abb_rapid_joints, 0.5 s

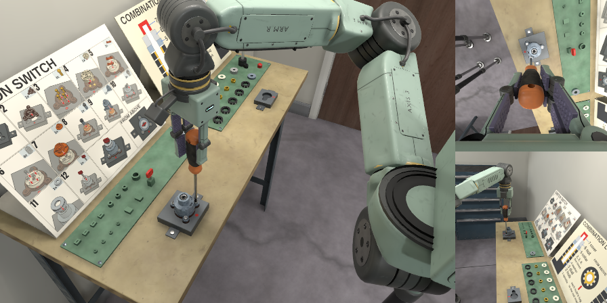R joints 74 114 -66 117 -58 99 -24, 596 -50 1014, 0 0 -100, 96 -27 1, 30. Torso joints 611. Base. Camera 359 332 1457, 28 -65 -71, -90 -43 4
MoveAbsJ [73.9,113.7,-66.1,116.6,-58.1,98.6,-24.0], vmax, fine, tool0;
g_MoveTo 30.4;
Set_torso [610.6];
Set_base [0.0,0.0,0.0];

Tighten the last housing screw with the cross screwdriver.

MoveAbsJ [73.8,114.7,-67.1,116.6,-57.8,97.7,44.4], vmax, fine, tool0;
g_MoveTo 21.1;
Set_base [0.0,0.1,0.0];
